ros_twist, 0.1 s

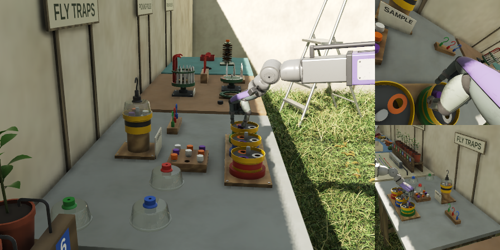R 691 -286 104, 1 -5 -100, 77 -64 4, 13, tips 15 24 122, 15 71 123, 7 33 80, -9 30 76, -17 31 66. Base. Camera 821 1067 521, 4 -95 -30, -100 -4 0

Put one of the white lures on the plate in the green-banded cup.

twist: {linear: {x: 0.149, y: 0.213, z: 0.014}, angular: {x: 0.08, y: -0.02, z: 0.00}}
gripper: {position: 0.013}
thumb: {thumb_x: 0.000, thumb_y: 0.000, thumb_z: 0.000}
index: {index_x: 0.000, index_y: 0.000, index_z: 0.000}
middle: {middle_x: 0.000, middle_y: 0.000, middle_z: 0.000}
ring: {ring_x: 0.000, ring_y: 0.003, ring_z: 0.011}
little: {little_x: 0.000, little_y: 0.000, little_z: 0.000}
cmd_vel: {linear: {x: 0.000, y: 0.000}, angular: {z: 0.00}}
